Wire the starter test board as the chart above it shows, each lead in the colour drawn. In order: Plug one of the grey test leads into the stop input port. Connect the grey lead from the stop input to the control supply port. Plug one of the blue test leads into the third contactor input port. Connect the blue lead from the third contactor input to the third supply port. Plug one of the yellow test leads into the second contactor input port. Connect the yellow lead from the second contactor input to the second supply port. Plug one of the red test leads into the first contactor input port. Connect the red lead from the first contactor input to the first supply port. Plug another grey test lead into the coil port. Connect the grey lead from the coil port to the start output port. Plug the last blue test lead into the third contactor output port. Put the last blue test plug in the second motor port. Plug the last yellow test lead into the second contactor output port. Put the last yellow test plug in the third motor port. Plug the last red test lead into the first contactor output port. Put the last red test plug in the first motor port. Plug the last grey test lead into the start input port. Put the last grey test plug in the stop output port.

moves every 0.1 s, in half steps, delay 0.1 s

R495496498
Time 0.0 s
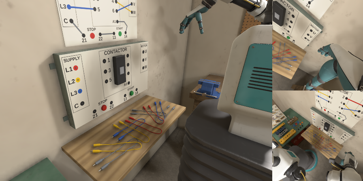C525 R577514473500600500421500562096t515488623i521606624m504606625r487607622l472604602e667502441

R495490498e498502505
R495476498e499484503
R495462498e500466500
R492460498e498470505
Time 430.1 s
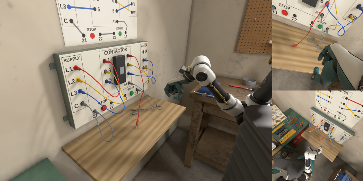C525 R545596422486598487439502579011t517528607i518566608m506543574r490540566l478539559e624601388

hold
hold
hold
hold
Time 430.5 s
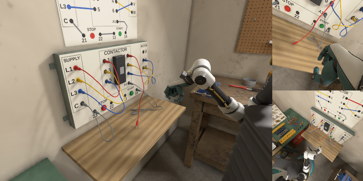C525 R546598421489599491437500578011t517528607i518566608m506543574r490540566l478539559e624602385

R498496497
R495498496
hold
hold
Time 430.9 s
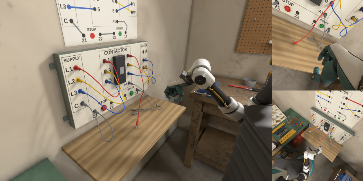C525 R546598421489599491437500578011t517528607i518566608m506543574r490540566l478539559e624602384

hold
hold
B503508500
B510522499
B516536499
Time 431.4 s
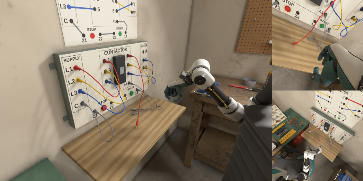C525 R545598421488599490437500578011t517528607i518566608m506543574r490540566l478539559e623602383

B521546499
B523551499
B522550499
B517540499
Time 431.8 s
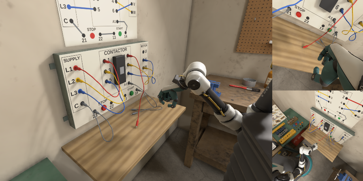C525 R533598405488599491437500578011t517528607i518566608m506543574r490540566l478539559e609602366

B512526499
R512498514498500501500
hold
hold
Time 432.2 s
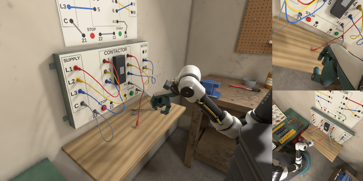C525 R524598394489599491437500578011t517528607i518566608m506543574r490540566l478539559e604602359

hold
hold
hold
hold
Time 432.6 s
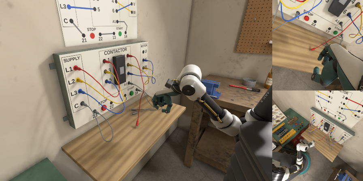C525 R526598397488599490437500578011t517528607i518566608m506543574r490540566l478539559e603602359

R499498498
hold
hold
R496500500502498499500
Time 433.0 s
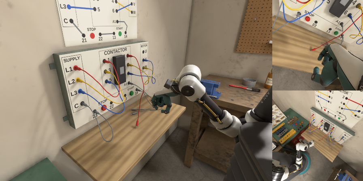C525 R525598396488599490437500578011t517528607i518566608m506543574r490540566l478539559e603602359

R476518514510492494500
R455538530521484488500
R445552540525480483500
R446554542527478482500
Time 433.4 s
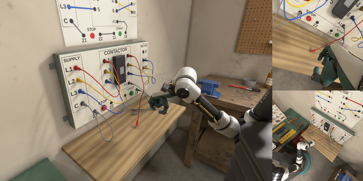C525 R521602399493600496433498574011t517528607i518566608m506543574r490540566l478539559e601601359

R449552540525476483500
R454552537525476483500
R460550534525476483500
R463548532525476483500
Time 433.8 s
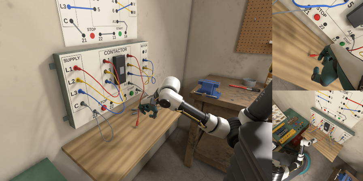C525 R512613408504599513422496562011t517528607i518566608m506543574r490540566l478539559e595600359

R466548529525476483500
R467546528524474482500
R470548524522474483500
R471542521521476484500
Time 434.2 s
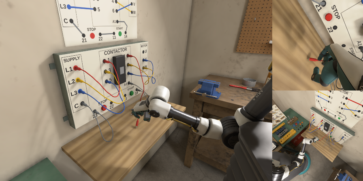C525 R505623415513594530412497548011t517528607i518566608m506543574r490540566l478539559e590599359

R484526512513484490500
R493508504
R502498499
hold
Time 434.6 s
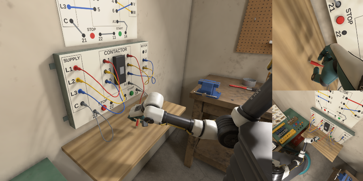C525 R501629419516590540407500537011t517528607i518566608m506543574r490540566l478539559e587598360

hold
hold
R496508514
R493520529498500501500
